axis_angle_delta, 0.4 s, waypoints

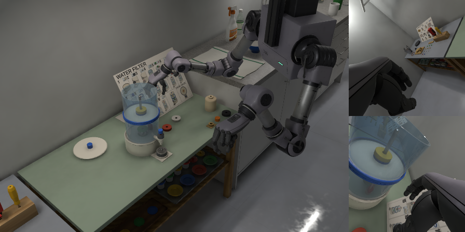R 521 -412 236, 3 -4 -100, 100 -6 4, 64, tips 15 7 124, 24 86 126, 5 86 125, -11 40 66, -27 37 59. L 494 360 437, 25 26 -93, -97 -1 -26, 24, tips 15 -27 124, 22 -67 126, 5 -66 125, -11 -40 66, -27 -38 59. Base. Camera 945 1213 1245, -25 -78 -57, -94 33 -3

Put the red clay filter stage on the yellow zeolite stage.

right position: -4.2 2.5 -15.7; rotation: 0.51 0.53 0.67 4.4; gripper: 6.5; thumb: 0.0 0.0 0.0; index: 0.0 0.1 0.0; middle: 0.0 0.0 0.0; ring: 0.0 0.0 0.0
left position: 0.0 0.0 0.0; gripper: 2.5; thumb: 0.0 0.0 0.0; index: 0.0 0.0 0.0; middle: 0.0 0.0 0.0; ring: 0.0 0.0 0.0; little: 0.0 0.0 0.0
base: 0.0 0.0 0.0
